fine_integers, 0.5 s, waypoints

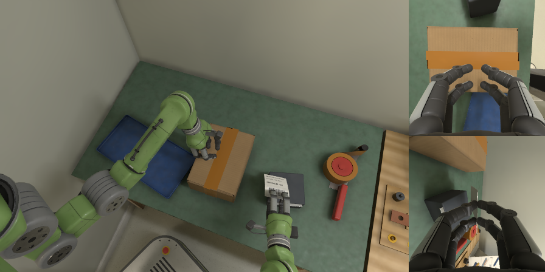R 579 -136 1025, 74 53 -42, 36 23 91, 0, tips 18 -4 146, 18 7 147, -18 5 146, -18 -6 146. L 545 124 1023, 14 -31 -94, -91 -40 0, 15, tips 19 15 146, 18 -15 147, -18 -15 147, -18 15 147. Base. Camera 317 -157 1901, 26 34 -90, 71 -70 -6
57940,-13641,102485,10721,20455,13112,0,1842,-412,14645,1842,742,14654,-1842,549,14596,-1842,-648,14581,54520,12357,102326,24470,-15945,4286,1457,1869,1509,14643,1842,-1549,14671,-1842,-1460,14666,-1842,1463,14680,0,0,0

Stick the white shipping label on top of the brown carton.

53018,3163,104607,12224,18838,12062,0,1840,509,14185,1842,-641,14056,-1842,-528,14091,-1842,508,14042,54490,12434,102337,24471,-15944,4297,1484,1869,1528,14648,1842,-1552,14712,-1842,-1494,14677,-1842,1496,14691,2,-6,2
